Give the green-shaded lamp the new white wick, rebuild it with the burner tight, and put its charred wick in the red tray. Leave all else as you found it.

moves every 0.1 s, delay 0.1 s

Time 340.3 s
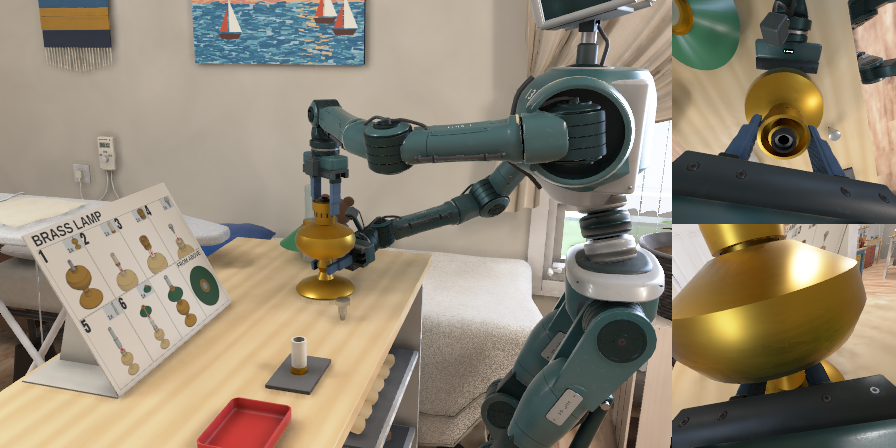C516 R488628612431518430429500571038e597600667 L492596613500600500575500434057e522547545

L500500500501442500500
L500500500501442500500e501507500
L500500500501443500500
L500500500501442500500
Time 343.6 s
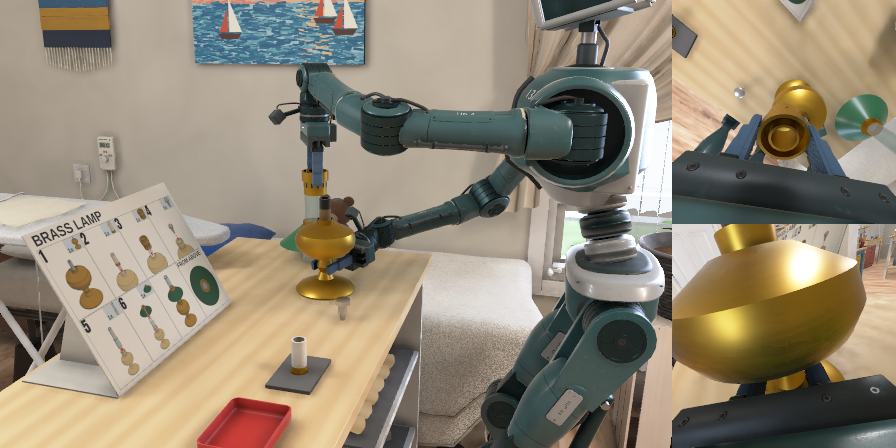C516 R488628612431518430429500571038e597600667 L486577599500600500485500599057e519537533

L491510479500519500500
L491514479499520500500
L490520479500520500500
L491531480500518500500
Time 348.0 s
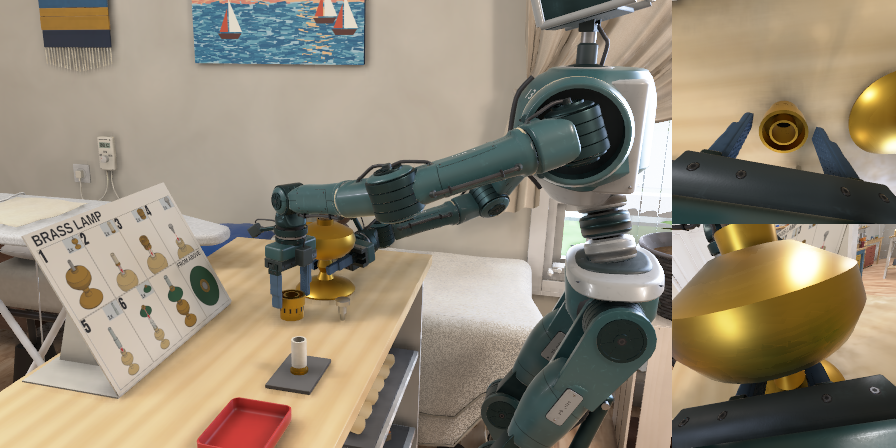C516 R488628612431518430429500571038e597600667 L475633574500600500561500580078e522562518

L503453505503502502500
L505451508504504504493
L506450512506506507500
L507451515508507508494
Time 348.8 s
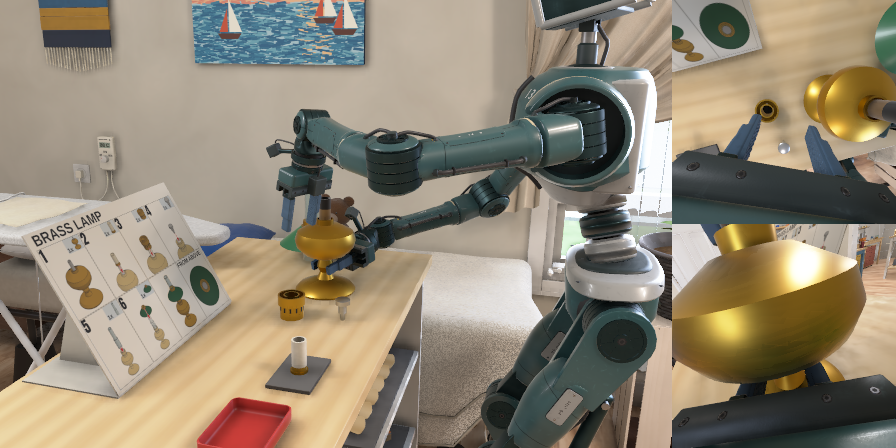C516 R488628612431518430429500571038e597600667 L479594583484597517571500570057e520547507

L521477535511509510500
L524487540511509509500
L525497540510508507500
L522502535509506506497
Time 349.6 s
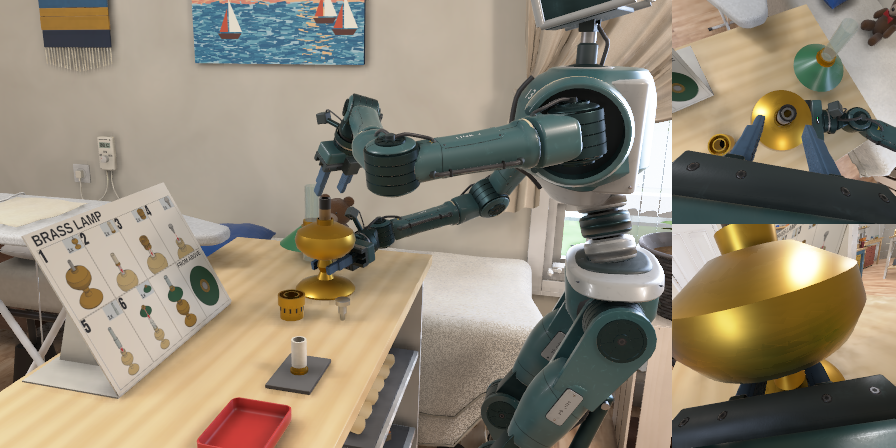C516 R488628612431518430429500571038e597600667 L494584608471585544583500555050e520549511

hold
L500500500
hold
L499505503
L496511506500500500496
L493519510
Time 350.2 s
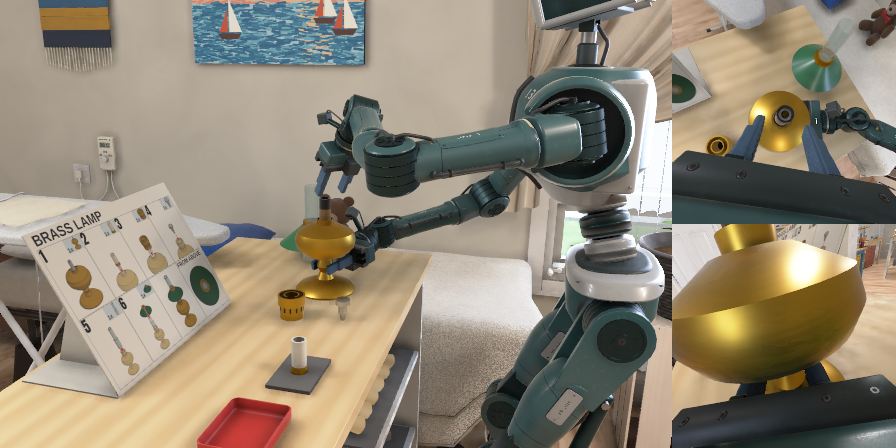C516 R488628612431518430429500571038e597600667 L494585609471585545584500555050e519551512

L492522512
L493521511
L494516509
L496509505
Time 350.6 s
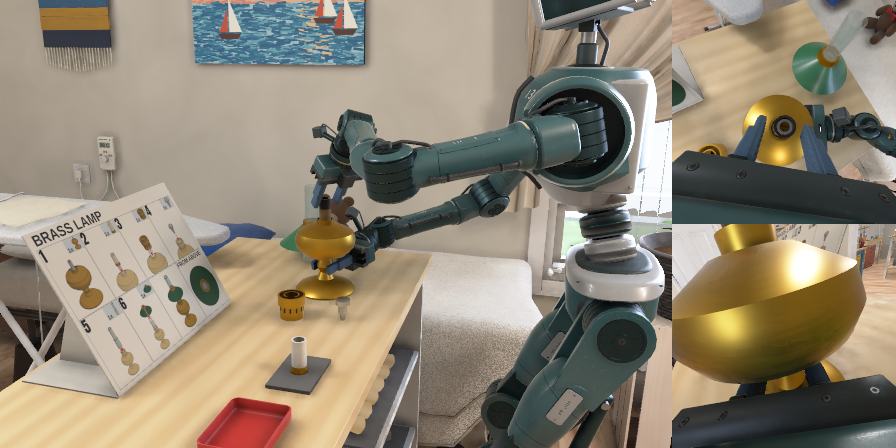C516 R488628612431518430429500571038e597600667 L491593613471585544584500555046e520554515

L499503502500500500497
hold
L500500500500500500475
hold
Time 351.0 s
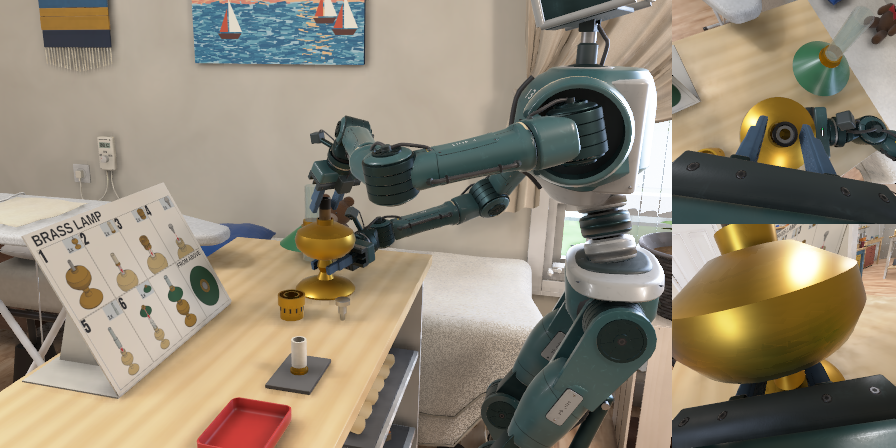C516 R488628612431518430429500571038e597600667 L491595615471585544584500555043e520555517

hold
hold
hold
hold
L500492500
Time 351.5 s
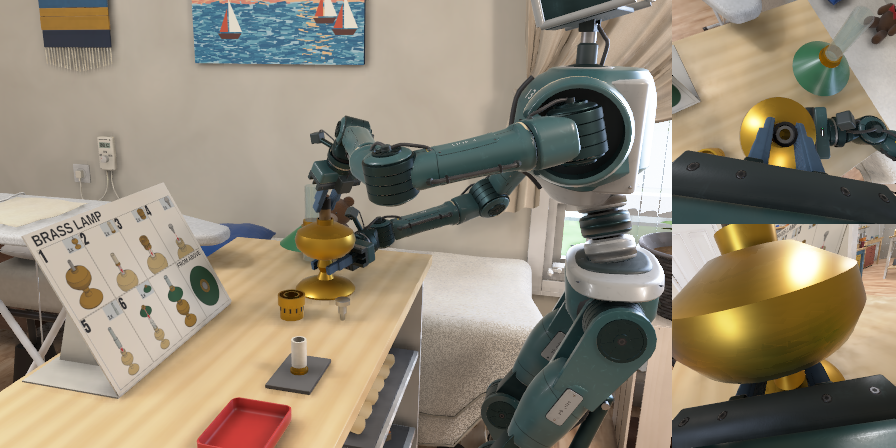C516 R488628612431518430429500571038e597600667 L490595615471585545584500555025e520555517

L500483500
L500475500
L501472499
L501471500
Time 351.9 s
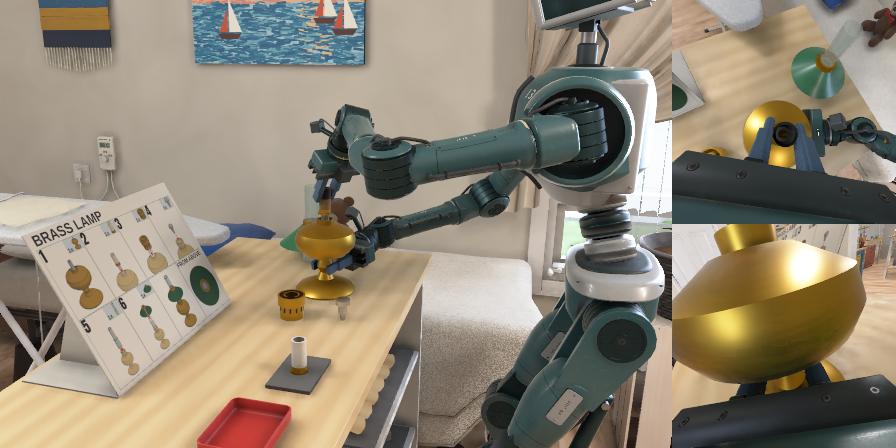C516 R488628612431518430429500571038e597600667 L491586614471585545584500555025e519551517

L500471497
L497477484500497500500
L493483468501494500500
L491492455500493500500
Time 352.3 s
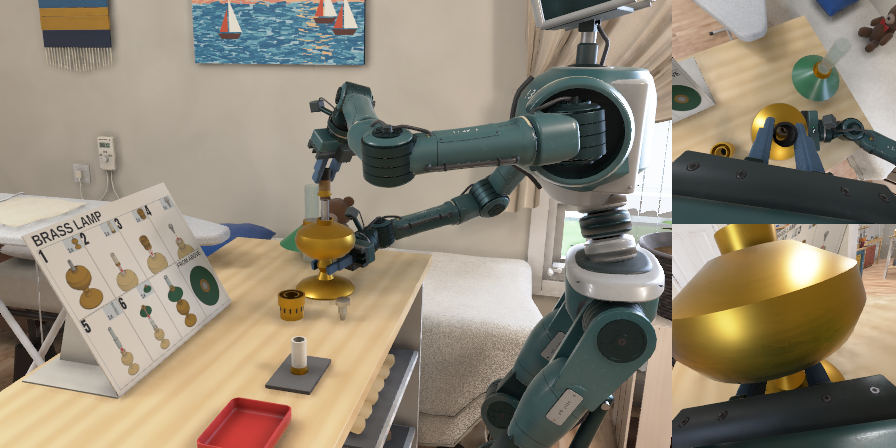C516 R488628612431518430429500571038e597600667 L489576608469584544581500558025e519546512

L490498449500492500500e509497456
L489501446500491500500
L489502445500491500500
L489502446500491499500
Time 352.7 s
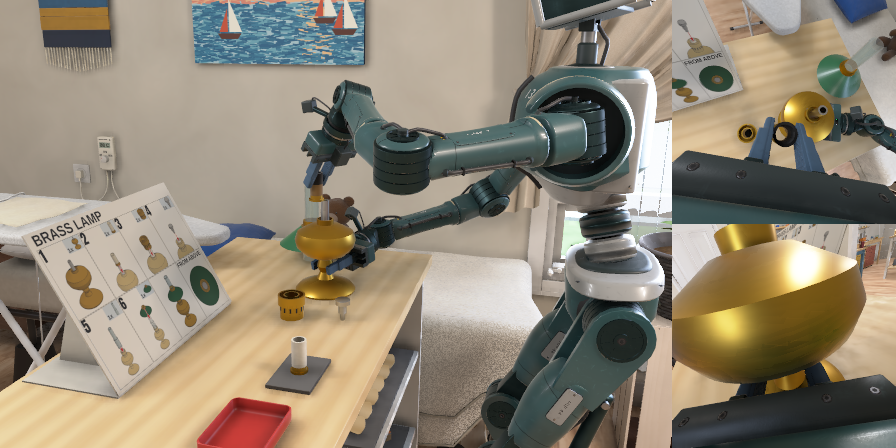C516 R488628612431518430429500571038e597600667 L485576586464584540574500567025e524546494

L489502445500491499500
L489502446500491500500
L489504445499491500500
L489507445499491500500
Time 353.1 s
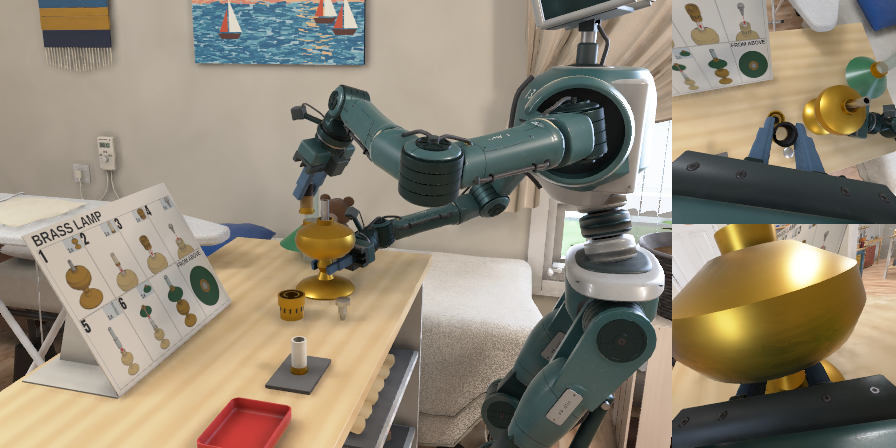C516 R488628612431518430429500571038e597600667 L481577563459584535564500576025e533546477

L489509445500491500500
L490512446500491500500
L490515448500491500500
L490518449500492500500
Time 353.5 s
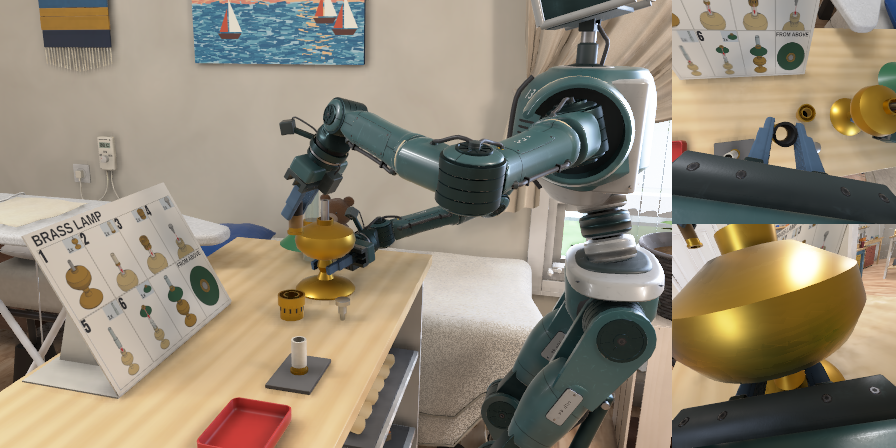C516 R488628612431518430429500571038e597600667 L477581544455584530555500583025e541546467

L489521449500492500500
L490523449500491500500
L490524450500491500500
L490524451500492500500
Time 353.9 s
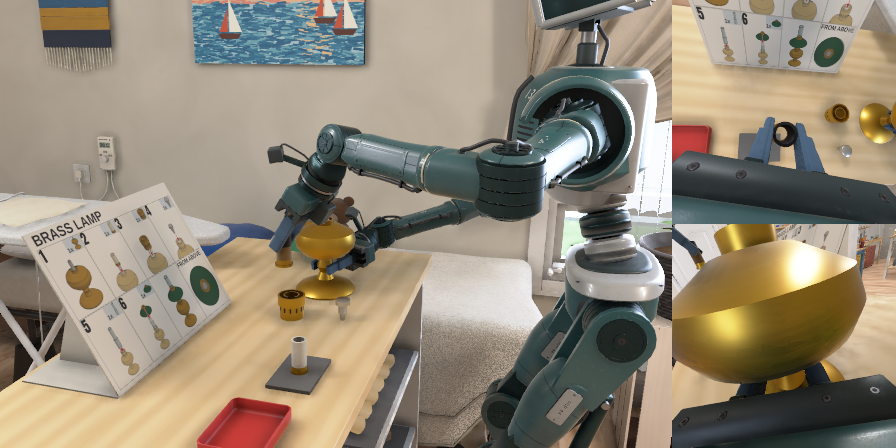C516 R488628612431518430429500571038e597600667 L472591520452584524544500590025e554545457

L490524450500492500500
L491524451499492500500
L491524450499492500500
L491524451500492500500
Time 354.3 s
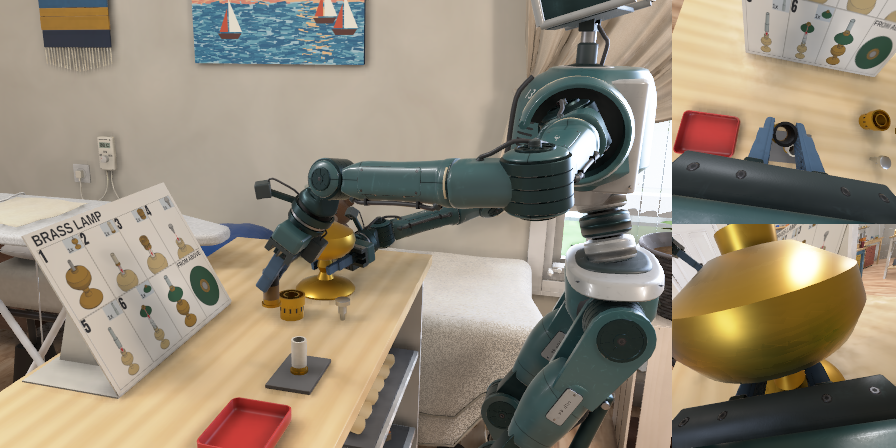C516 R488628612431518430429500571038e597600667 L469600502450585518535500594025e559544454

L491525450500492500500
L491525450500492500500
L491524451500491500500
L492525455500492500500
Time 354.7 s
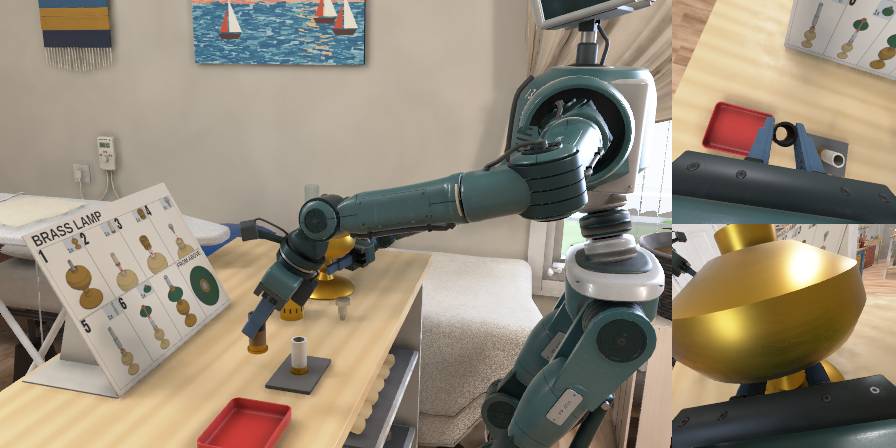C516 R488628612431518430429500571038e597600667 L465611479448585512522500598025e562544452

L493526462500494500500
L495528474500496501500
L497528487e493506504
L499525496499499500500
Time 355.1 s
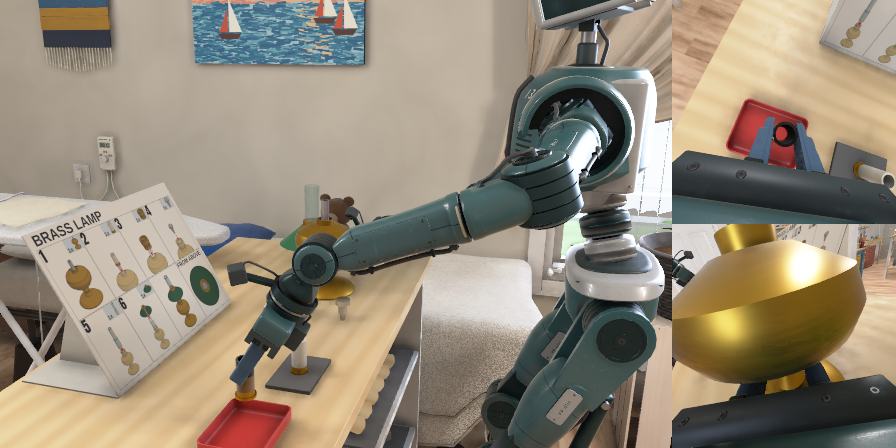C516 R488628612431518430429500571038e597600667 L463621468447584509516499599025e561546453

L499518499
L501512500
hold
hold
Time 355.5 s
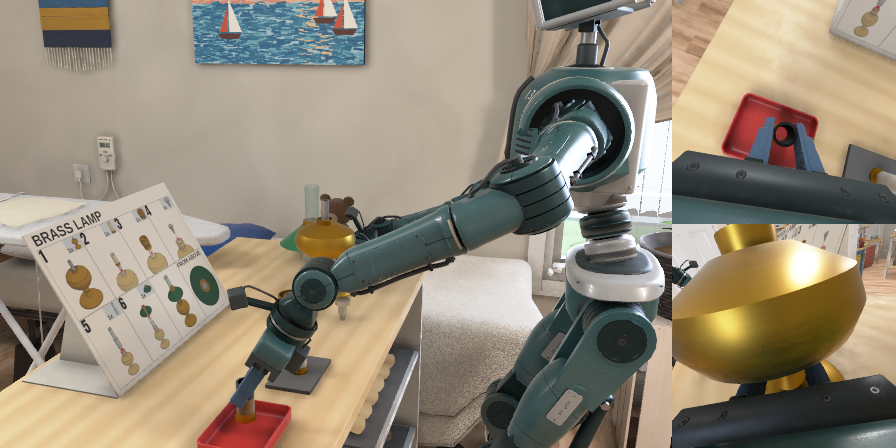C516 R488628612431518430429500571038e597600667 L463628467447584508515500599025e558548455

hold
L500500501
L499501501
L499503501
L500504501
L500505501
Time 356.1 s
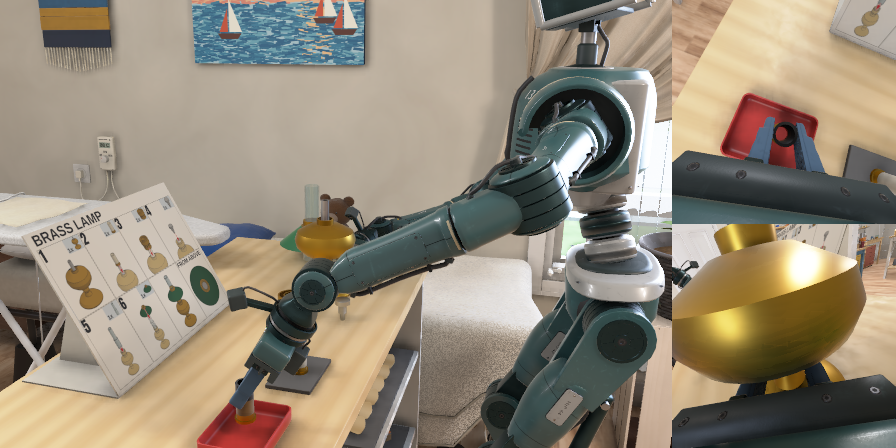C516 R488628612431518430429500571038e597600667 L462629467447584508515500599025e558549455

L500506500
L500506500
L501506499
L501505499
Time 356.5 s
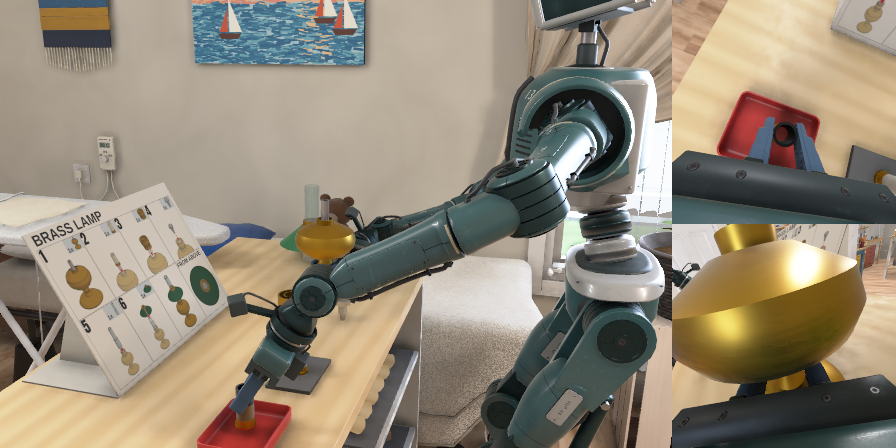C516 R488628612431518430429500571038e597600667 L462631467447584508516500599025e557550456

L500505500
L499505500
L500506500
L500506500
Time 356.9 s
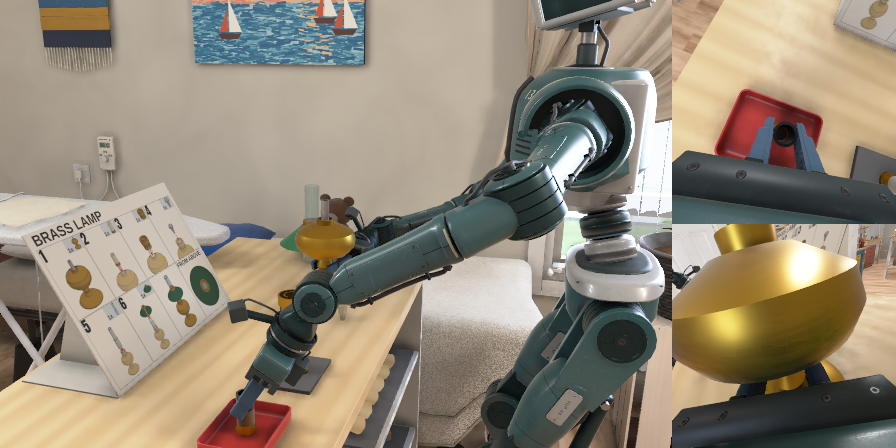C516 R488628612431518430429500571038e597600667 L462633467447584508515500599025e557551456

L500506501
L500500500
hold
hold
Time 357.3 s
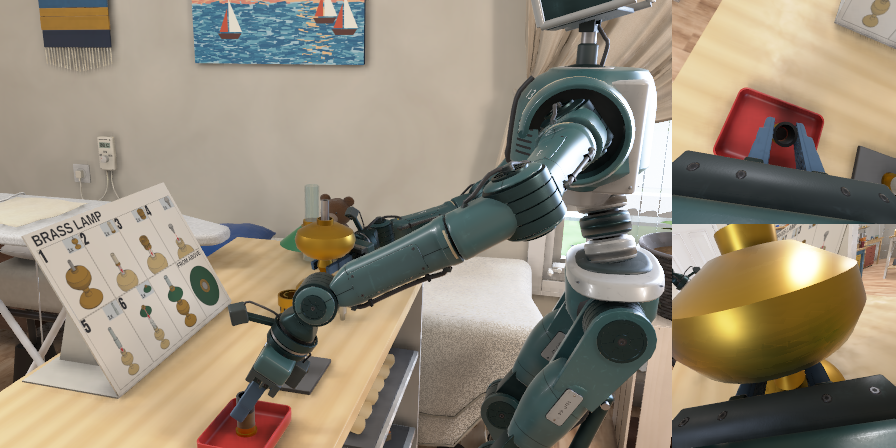C516 R488628612431518430429500571038e597600667 L462634467447584508515500599025e557551456

hold
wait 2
L500500500500500500524
hold
hold
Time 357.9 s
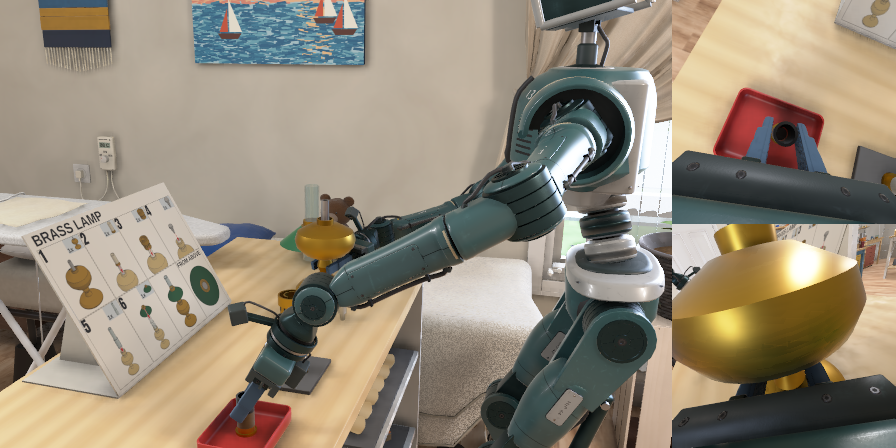C516 R488628612431518430429500571038e597600667 L462634467447584508515500599038e557551456

hold
hold
hold
L501499500
L505493500
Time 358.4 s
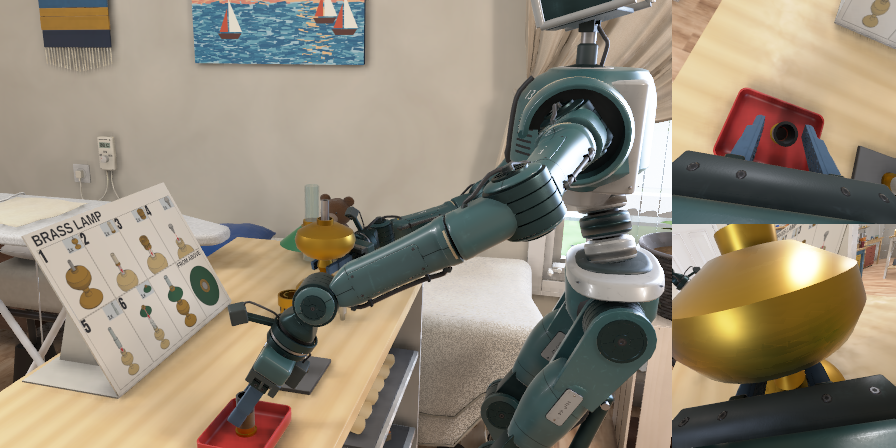C516 R488628612431518430429500571038e597600667 L463634467447584508515500599049e557551456

L510485499
L516474497
L521467500501501500500
L524470514500505500500
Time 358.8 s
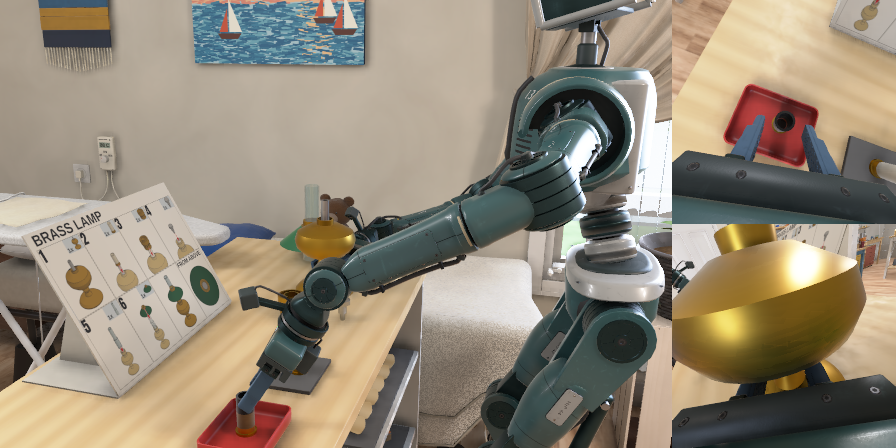C516 R488628612431518430429500571038e597600667 L469624467447584508516500599049e564544452

L525479531500509500500
L524488545500512499500
L522495551500514499500
L520499555500515499500
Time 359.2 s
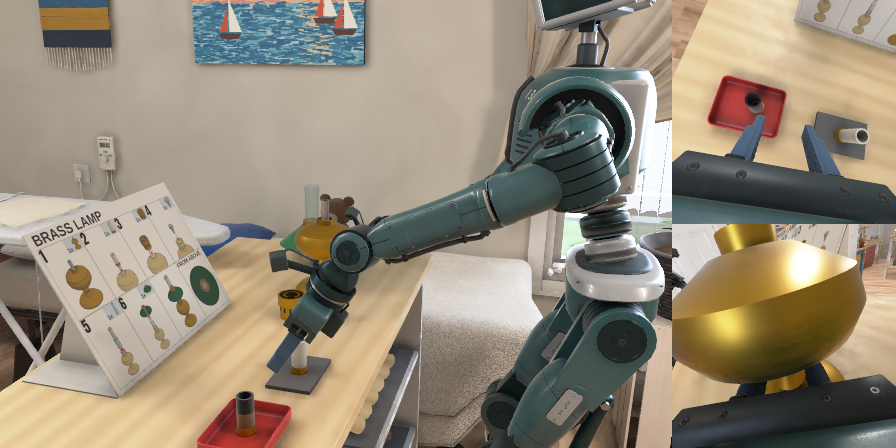C516 R488628612431518430429500571038e597600667 L477618480449585515528500596049e569540449

L520500556500515499500
L518501553500514499500
L515504548500512500500
L507509533500508500500
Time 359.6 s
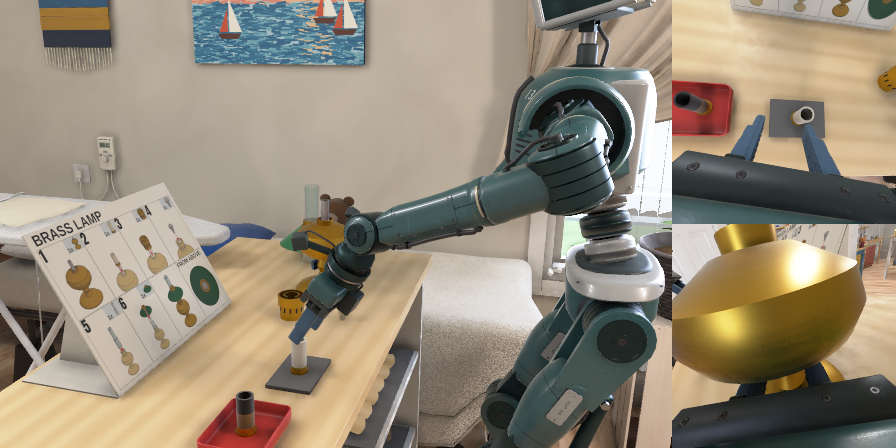C516 R488628612431518430429500571038e597600667 L486618505454585525549500587049e567542450

L498513517
L496510506
hold
hold
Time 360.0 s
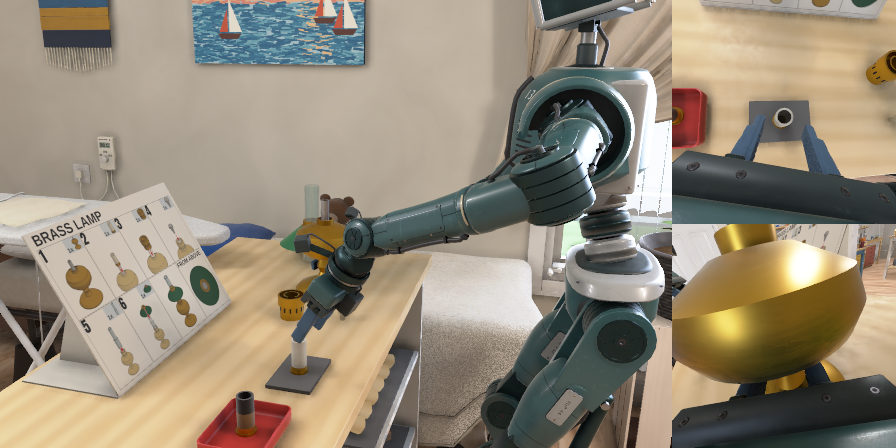C516 R488628612431518430429500571038e597600667 L485622509455585527551500586049e564545452

L497505501
L494511503501501500496
L491518505
L490521505500500500500
